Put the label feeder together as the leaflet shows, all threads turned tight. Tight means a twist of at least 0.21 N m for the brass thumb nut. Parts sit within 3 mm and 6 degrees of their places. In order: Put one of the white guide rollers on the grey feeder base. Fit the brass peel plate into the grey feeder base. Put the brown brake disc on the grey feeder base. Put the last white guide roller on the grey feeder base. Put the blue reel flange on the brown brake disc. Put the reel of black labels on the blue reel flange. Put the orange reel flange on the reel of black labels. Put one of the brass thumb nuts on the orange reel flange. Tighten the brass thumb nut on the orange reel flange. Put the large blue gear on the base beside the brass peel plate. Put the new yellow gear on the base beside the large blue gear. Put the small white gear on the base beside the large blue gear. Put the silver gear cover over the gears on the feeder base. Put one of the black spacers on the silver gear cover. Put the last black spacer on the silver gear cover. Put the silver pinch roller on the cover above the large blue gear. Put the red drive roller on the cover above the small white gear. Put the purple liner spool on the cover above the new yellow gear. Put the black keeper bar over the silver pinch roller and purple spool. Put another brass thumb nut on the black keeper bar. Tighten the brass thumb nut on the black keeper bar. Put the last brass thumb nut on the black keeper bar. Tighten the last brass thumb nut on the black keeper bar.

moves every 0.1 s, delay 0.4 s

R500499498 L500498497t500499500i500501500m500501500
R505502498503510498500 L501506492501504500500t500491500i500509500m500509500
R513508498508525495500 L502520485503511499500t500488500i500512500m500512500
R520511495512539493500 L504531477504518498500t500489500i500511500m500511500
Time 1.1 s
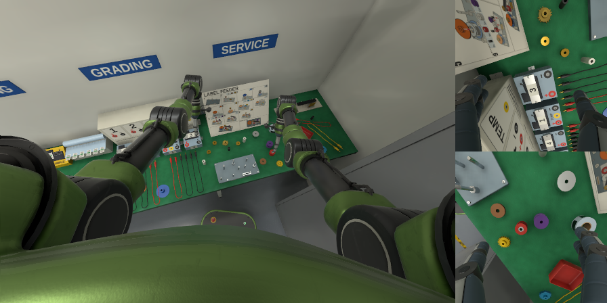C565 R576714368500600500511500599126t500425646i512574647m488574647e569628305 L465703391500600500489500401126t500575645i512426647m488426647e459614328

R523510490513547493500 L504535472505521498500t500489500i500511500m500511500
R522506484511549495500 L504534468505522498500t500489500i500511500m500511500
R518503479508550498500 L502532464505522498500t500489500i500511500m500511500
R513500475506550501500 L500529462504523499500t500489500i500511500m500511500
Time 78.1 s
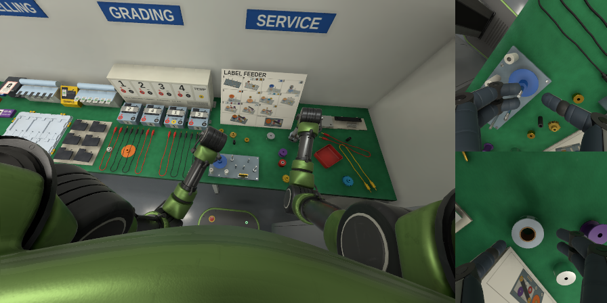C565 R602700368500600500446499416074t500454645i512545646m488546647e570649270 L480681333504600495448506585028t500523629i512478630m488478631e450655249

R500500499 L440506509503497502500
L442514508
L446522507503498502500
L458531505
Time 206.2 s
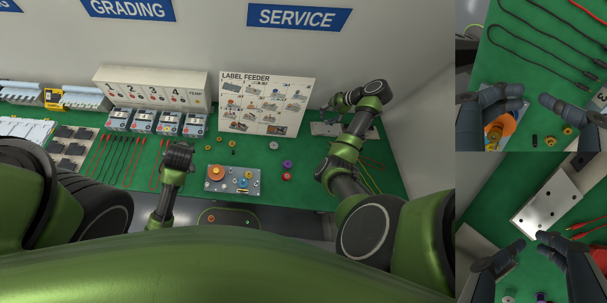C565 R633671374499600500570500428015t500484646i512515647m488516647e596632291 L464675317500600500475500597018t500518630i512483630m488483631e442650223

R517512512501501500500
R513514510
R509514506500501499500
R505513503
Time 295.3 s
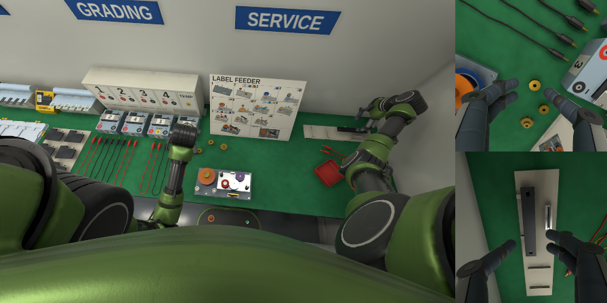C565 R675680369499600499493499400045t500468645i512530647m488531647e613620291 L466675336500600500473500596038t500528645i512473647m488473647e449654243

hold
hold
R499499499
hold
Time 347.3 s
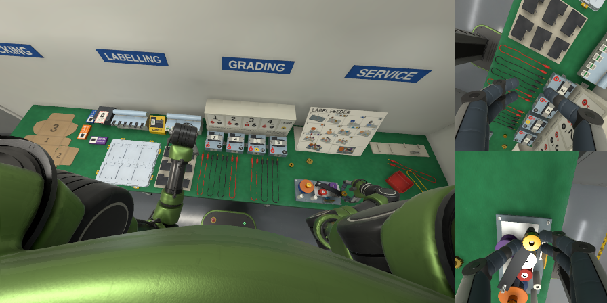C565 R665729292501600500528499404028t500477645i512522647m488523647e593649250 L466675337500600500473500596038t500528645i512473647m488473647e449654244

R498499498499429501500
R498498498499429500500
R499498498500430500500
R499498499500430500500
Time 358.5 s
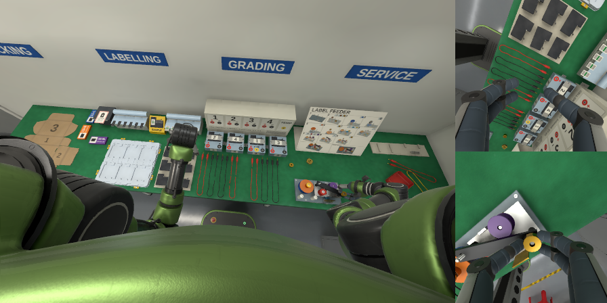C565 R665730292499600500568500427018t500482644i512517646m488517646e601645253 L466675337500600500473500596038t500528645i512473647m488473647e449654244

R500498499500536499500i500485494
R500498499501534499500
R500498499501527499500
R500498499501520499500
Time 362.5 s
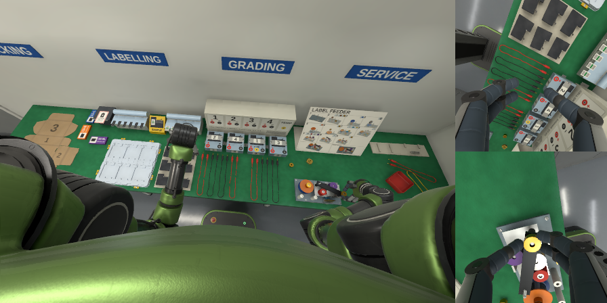C565 R666727293500600500474500404024t500479644i512519646m488522647e582652247 L466675337500600500473500596038t500528645i512473647m488473647e449654244

R459494550500493500500t500498501
R459497551501493500500
R459498551501493500500
R459499551501493501500
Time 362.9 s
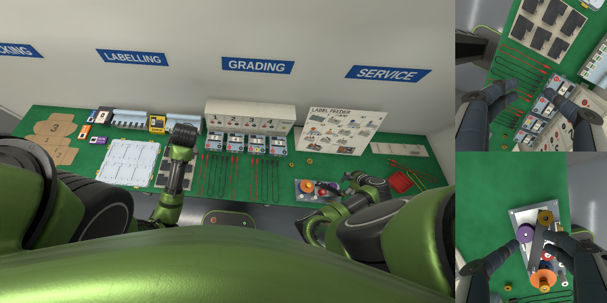C565 R657721305501600499478499402037t500473645i512526647m488527646e577653248 L466675337500600500473500596038t500528645i512473647m488473647e449654244

R459500551501493501500
R459502551501493501500
R459504551501494500500
R460511550500494500500
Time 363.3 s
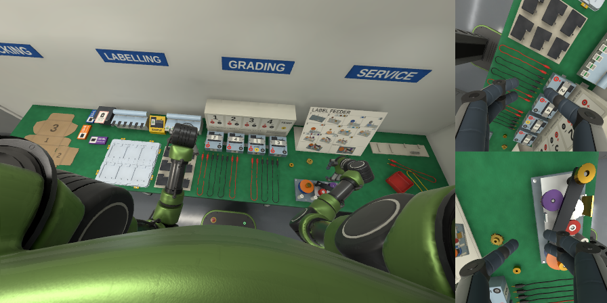C565 R643721323501600499487499401038t500472646i512527647m488527646e574653251 L466675337500600500473500596038t500528645i512473647m488473647e449654244

R463518547501494500500
R470528537501495500500
R479533525501496500500
R489526512
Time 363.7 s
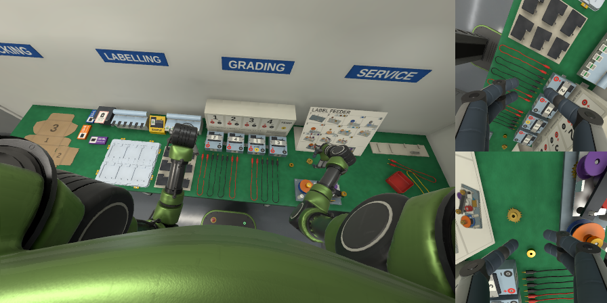C565 R627723343500600499496499400038t500472646i512527647m488527646e575652257 L466675337500600500473500596038t500528645i512473647m488473647e449654244

R495513504
hold
hold
hold
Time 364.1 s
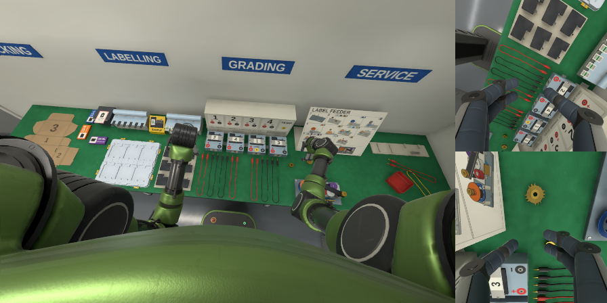C565 R621733352500600500500500400038t500472646i512527647m488527646e577650264 L466675337500600500473500596038t500528645i512473647m488473647e449654243

B499501500
B492506500
B481516500
B471524500
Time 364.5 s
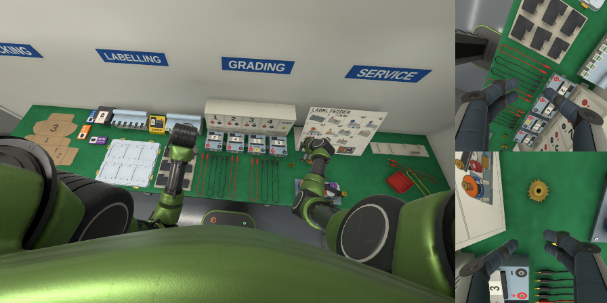C565 R620734352500600500500500400038t500472646i512527647m488527646e577650265 L466675337500600500473500596038t500528645i512473647m488473647e449654243

B469526500
B474521500
B486512500
hold
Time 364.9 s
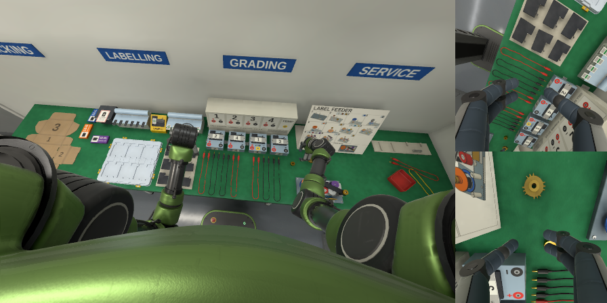C565 R619735350500600500500500400038t500472646i512527647m488527646e574650262 L465675335499600499473500596038t500528645i512473647m488473647e446654240

hold
hold
hold
hold
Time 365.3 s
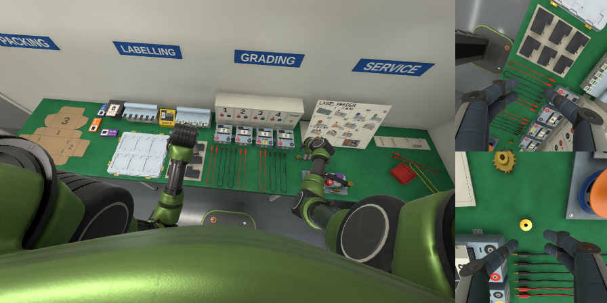C565 R622732354501600501500501400038t500472646i512527647m488527646e580650268 L468675338501600501473500596038t500528645i512473647m488473647e452654247

hold
hold
hold
hold
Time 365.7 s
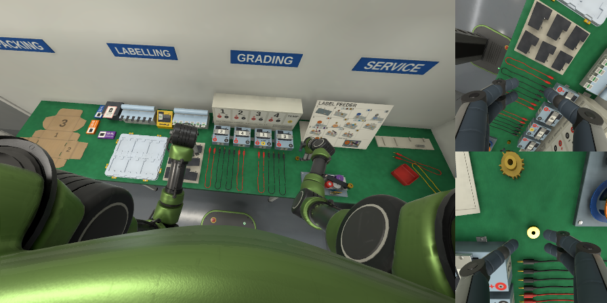C565 R619734351500600500500500400038t500472646i512527647m488527646e575650263 L466675336499600500473500596038t500528645i512473647m488473647e448654241

hold
hold
hold
R499507497
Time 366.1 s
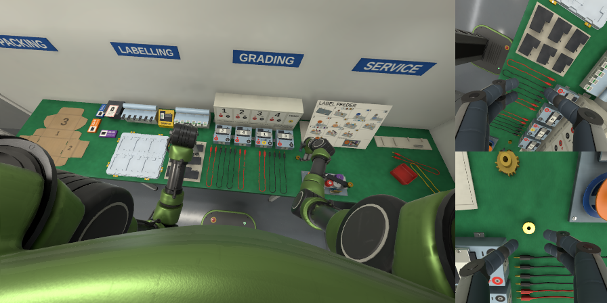C565 R621733353500600500500500400038t500472646i512527647m488527646e578650266 L467675337500600500473500596038t500528645i512473647m488473647e450654244

R500517498
R502523500
R503522501
R502514501
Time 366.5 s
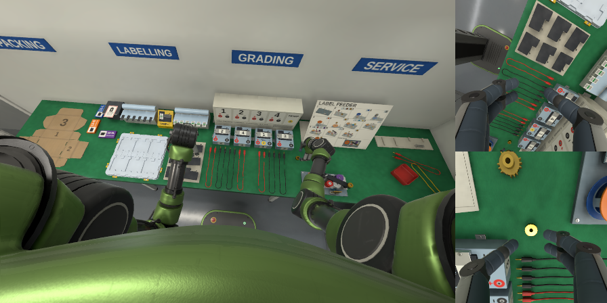C565 R620734352500600500500500400038t500472646i512527647m488527646e577650265 L466675336500600500473500596038t500528645i512473647m488473647e449654243

hold
hold
hold
hold
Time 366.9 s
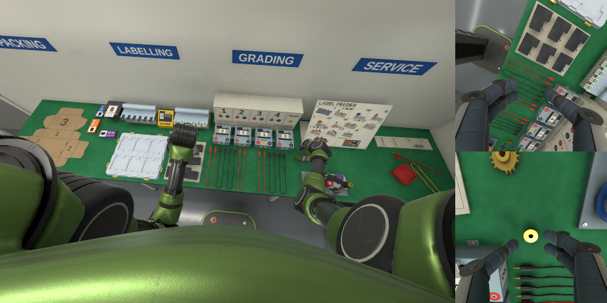C565 R621742352500600500500500400038t500472646i512527647m488527646e580648269 L466675337500600500473500596038t500528645i512473647m488473647e449654243

hold
hold
R500500500
R500501500
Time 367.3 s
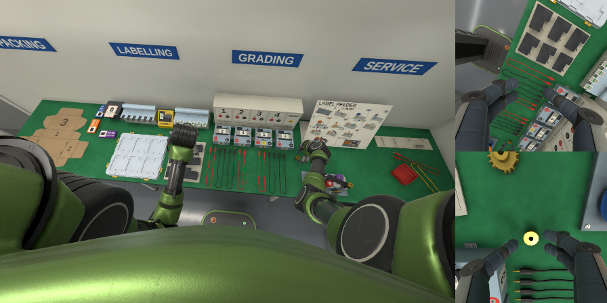C565 R621742352500600500500500400038t500472646i512527647m488527646e580648269 L466675337500600500473500596038t500528645i512473647m488473647e450654243

hold
hold
hold
R497501499
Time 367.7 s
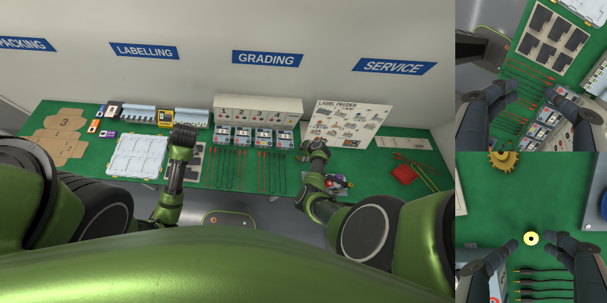C565 R621743353500600500500500400038t500472646i512527647m488527646e580648269 L466675337500600500473500596038t500528645i512473647m488473647e449654243

R496505500500500501500
R496509500
R498512500
R499512500
R500510499
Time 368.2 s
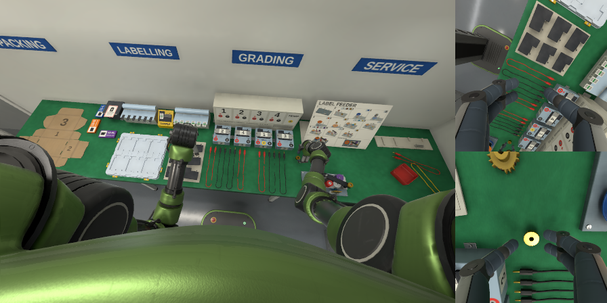C565 R621743353500600500500500400038t500472646i512527647m488527646e580648270 L466675337500600500473500596038t500528645i512473647m488473647e449654243

R500506499
hold
hold
hold
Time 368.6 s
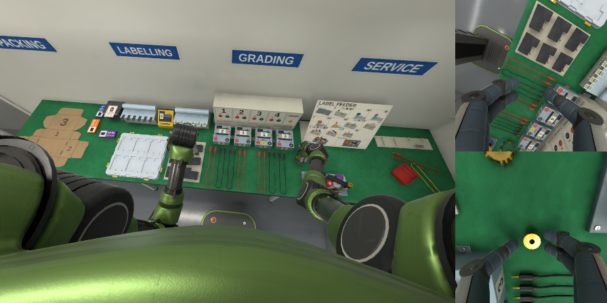C565 R620748353499600500500500400038t500472646i512527647m488527646e582646273 L466675337500600500473500596038t500528645i512473647m488473647e449654243

Rt500504500i500496500m500497500
Rt500505500i500495500m500496500
Rt500505500i500495500m500496500
Rt500505500i500495500m500496500
Rt500505500i500495500m500496500
Rt500505500i500495500m500496500
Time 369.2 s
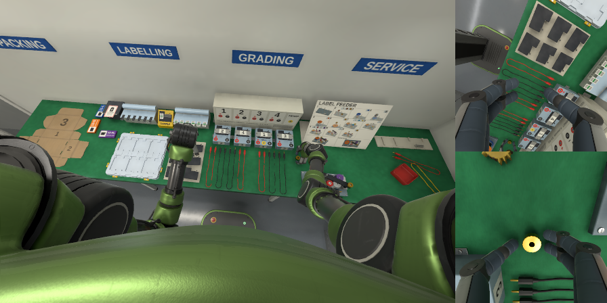C565 R621749353499600500500500400035t500473646i512525647m488526646e582646273 L466675337500600500473500596038t500528645i512473647m488473647e449654243

Rt500505500i500495500m500496500
Rt500500499i500500499m500496501
Rt500499499i500500499m500496500
Rm500495500
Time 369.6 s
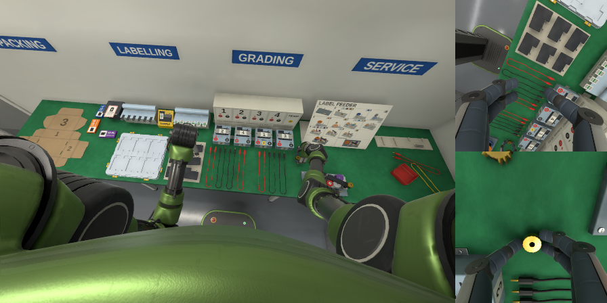C565 R621749353499600500500500400023t500480646i512520647m488521646e582646273 L466675337500600500473500596038t500528645i512473647m488473647e449654243

Rt500503499i500497499m500499499
Rt500509498i500494499m500496499
R499496499
R500482499502499499500t500507498m500496499
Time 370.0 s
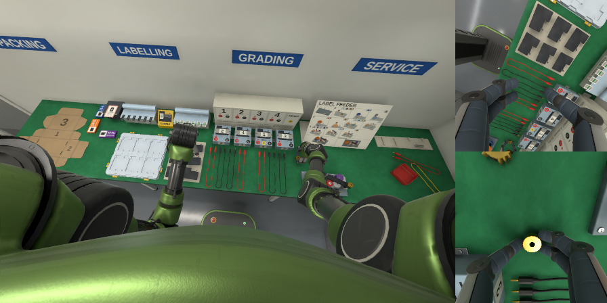C565 R621749353499600500500500400023t500479645i512520647m488518647e582646273 L466675337500600500473500596038t500528645i512473647m488473647e449654243

R500465498504497498500t500507498i500493498m500494498
R502449494506489497500t500508497i500491497m500493497
R505441490506480495500t500509497m500492497
R510444485505467494500t500510496i500490496
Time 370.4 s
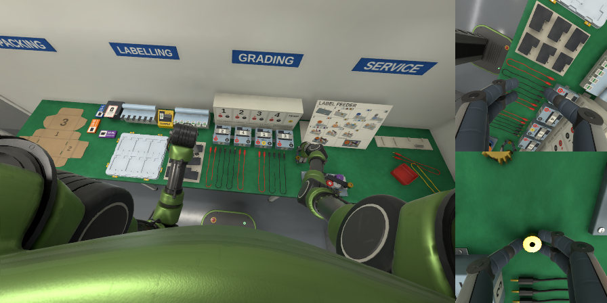C565 R620748353499600500500500400020t500481645i512519647m488518647e582647272 L466675337500600500473500596038t500528645i512473647m488473647e449654243

R513453482504456492500t500511496i500489496m500492497
R516467480503449491500t500512496m500491497
R517479480502446489500
R517490480501445488500t500511496
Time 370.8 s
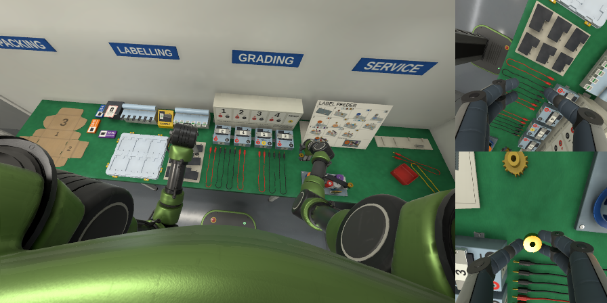C565 R622729351504600508521507402019t500482645i512519647m488517646e576651261 L467675337500600500473500596038t500528645i512473647m488473647e450654244

R517495480500445487500
R516498479498445487500
R516498479497446486500
R516499479496447484500
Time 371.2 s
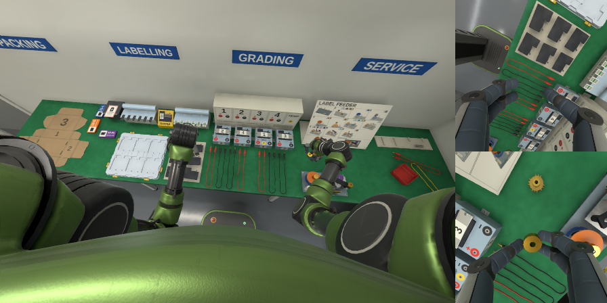C565 R627720345509599514569504428019t500482645i512519646m488517646e579651260 L466675337500600500473500596038t500528645i512473647m488473647e449654244

R516500480495448483500
R516499480494448482500
R516499480492448482500
R515499480490448482500
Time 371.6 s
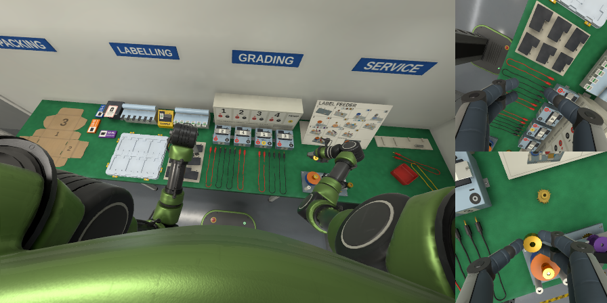C565 R633720338515597520598488485019t500482645i512519646m488517646e583649262 L466675337500600500473500596038t500528645i512473647m488473647e449654243

R516499480488448484500
R516500481485448488500
R516500481482449492500
R516502482479450499500
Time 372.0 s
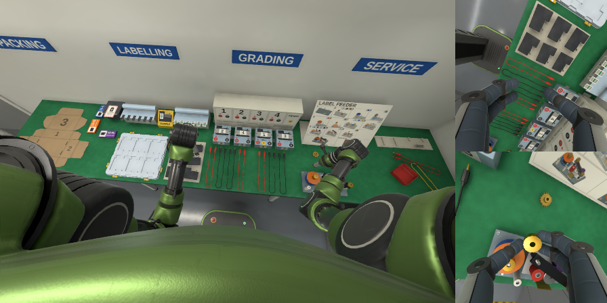C565 R639720331521595525583469547019t500482645i512519646m488517646e583649263 L466675337500600500473500596038t500528645i512473647m488473647e449654243

R516504483477451504500
R516510485479455509500
R513515487482462511500
R508512491488475509500
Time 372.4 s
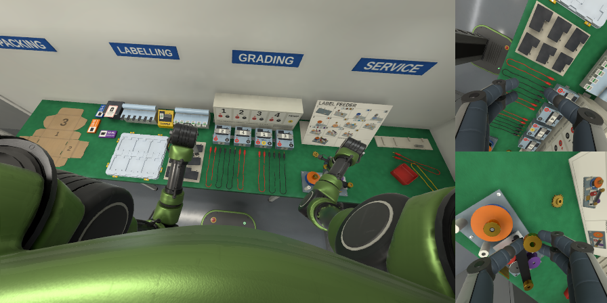C565 R645720324519596521535474590019t500482645i512519646m488517646e584648265 L466675337500600500473500596038t500528645i512473647m488473647e449654244

hold
hold
hold
hold
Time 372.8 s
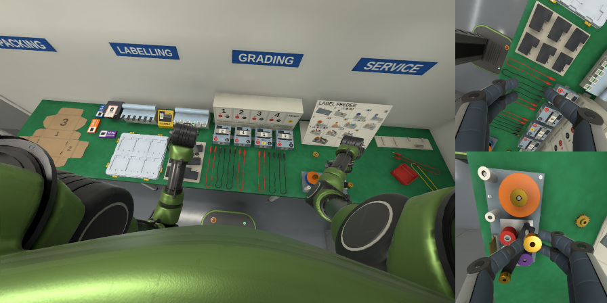C565 R650724319502600503485498599019t500482645i512519646m488517646e592643273 L466675337500600500473500596038t500528645i512473647m488473647e449654243

hold
hold
R499501499
R498503499500500499500i500488495
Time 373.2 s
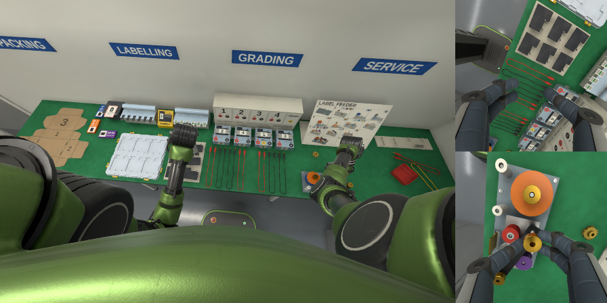C565 R651725318499600499479500598019t500482645i512519646m488517646e592643274 L466675337500600500473500596038t500528645i512473647m488473647e449654243

R497504499
R496505499
R497505499
R498505500501500500500
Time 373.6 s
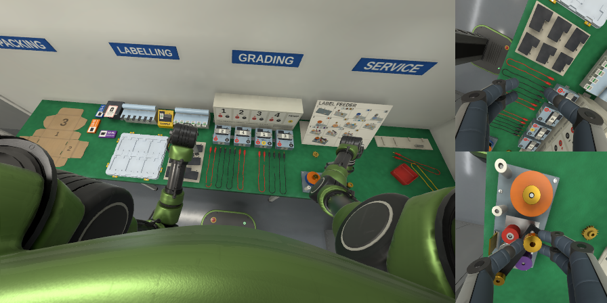C565 R650726318500600500479500598019t500482645i512519646m488517646e592643274 L466675337500600500473500596038t500528645i512473647m488473647e449654243

R500505500
R500506499
R500506498
R499504499
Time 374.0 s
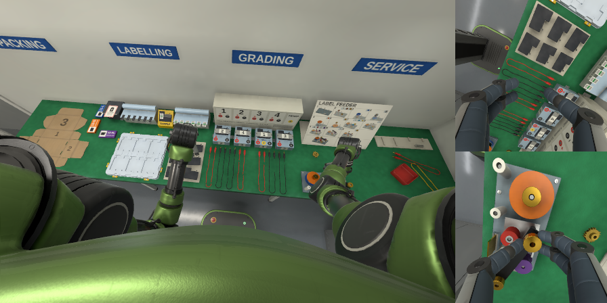C565 R650728318500600500479500598019t500482645i512518646m488517646e592643274 L466675337500600500473500596038t500528645i512473647m488473647e449654243

hold
hold
R499499499
hold
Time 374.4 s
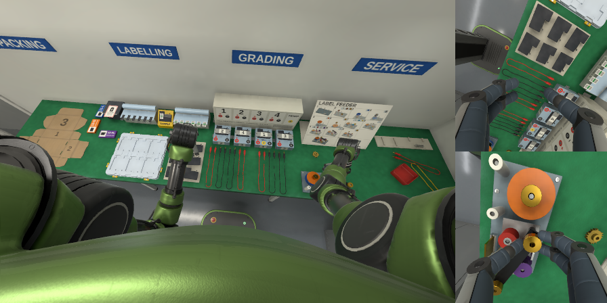C565 R650730318500600500479500598019t500482645i512518646m488516646e593642275 L466675337500600500473500596038t500528645i512473647m488473647e449654243

hold
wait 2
R499499499
hold
hold
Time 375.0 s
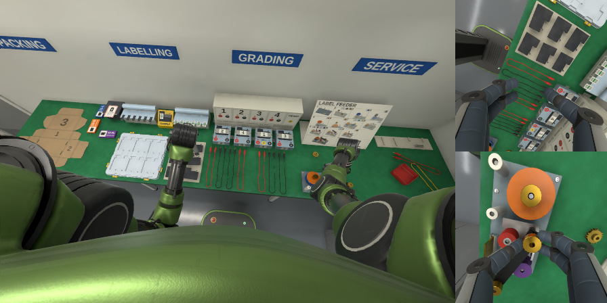C565 R650730318500600500479500598019t500481645i512518645m488516646e593642275 L466675337500600500473500596038t500528645i512473647m488473647e449654243

hold
R499500499500503500500
R498501498500509500500t500512496
R498501498500527500500
R498501498500547500500
R498500499500561501500
R498500499499566501500
R498500499500567501500
R498500499500567501500
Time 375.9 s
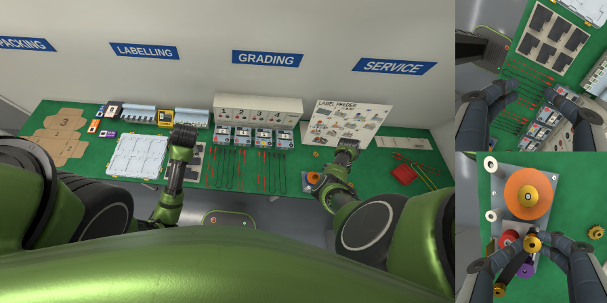C565 R650730318501600501497499600019t500481645i512518645m488517646e597639278 L466675337500600500473500596038t500528645i512473647m488473647e450654244

R498500499500567501500
R498500499500568501500
R499500500500568501500
R499500500501568501500
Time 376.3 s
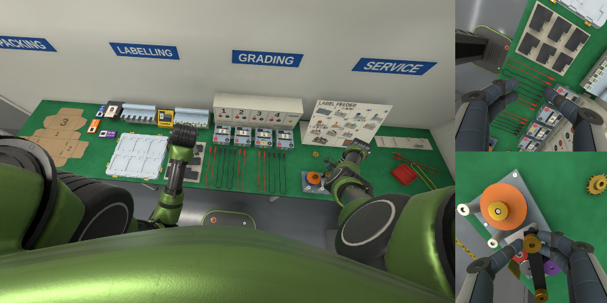C565 R650730318501600500575499566019t500481645i512517645m488516646e605635278 L466675337500600500473500596038t500528645i512473647m488473647e449654243

R499500500501567500500
R499500500501567500500
R499500500501568500500
R500500500501568500500
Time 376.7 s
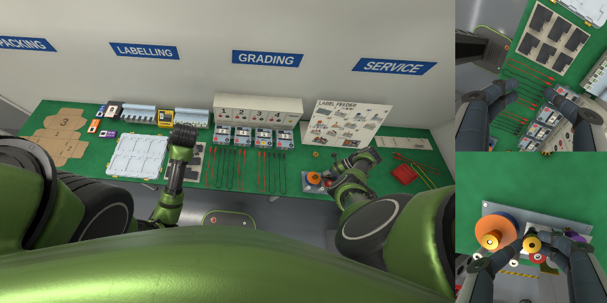C565 R649730319500600499600500491019t500481645i512517645m488516646e603639270 L466675337500600500473500596038t500528645i512473647m488473647e449654244

R500500499501568500500
R500500499501568500500
R500500499501568499500
R500500499501567499500
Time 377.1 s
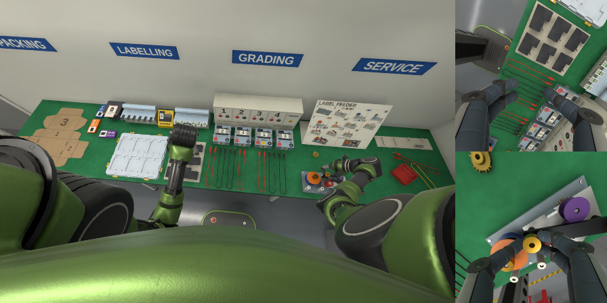C565 R650730319500600499563499422019t500481645i512517645m488516646e592647260 L466675337500600500473500596038t500528645i512473647m488473647e449654244

R500500498501562499500
R500500498501557499500
R500500499501546499500
R500500499501528499500i500491497
